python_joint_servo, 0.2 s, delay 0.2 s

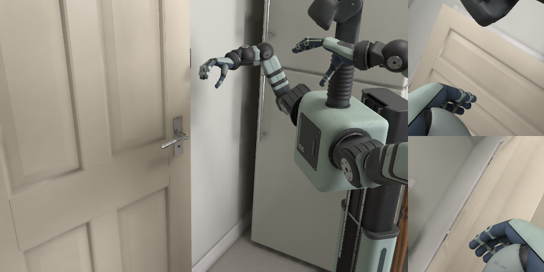R joints 146 120 97 125 68 -32 -67, 329 -373 1210, 49 55 -68, 75 13 65, 42, tips 13 12 105, 18 67 105, 3 67 105, -10 67 102. L joints 167 65 124 133 68 -33 -17, 192 107 1393, 54 -46 -70, -46 53 -71, 81, tips 13 10 103, 18 -89 104, 3 -89 105, -11 -90 102. Torso joints 738. Camera 667 1126 1712, -18 -89 -42, -98 20 0
right.servo_j([2.556, 2.086, 1.690, 2.182, 1.191, -0.565, -1.169])
right.gripper.move(0.042)
right.move_thumb(0.013, 0.012, 0.105)
right.move_index(0.018, 0.067, 0.105)
right.move_middle(0.003, 0.067, 0.105)
right.move_ring(-0.010, 0.067, 0.102)
left.servo_j([2.910, 1.138, 2.161, 2.321, 1.181, -0.572, -0.290])
left.gripper.move(0.081)
left.move_thumb(0.013, 0.010, 0.103)
left.move_index(0.018, -0.089, 0.104)
left.move_middle(0.003, -0.089, 0.105)
left.move_ring(-0.011, -0.090, 0.102)
torso.move(0.738)

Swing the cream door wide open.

right.servo_j([2.341, 1.979, 1.761, 1.727, 1.192, -0.749, -1.631])
right.move_index(0.018, 0.067, 0.106)
right.move_middle(0.003, 0.066, 0.105)
left.servo_j([2.909, 1.138, 2.160, 2.321, 1.181, -0.571, -0.292])
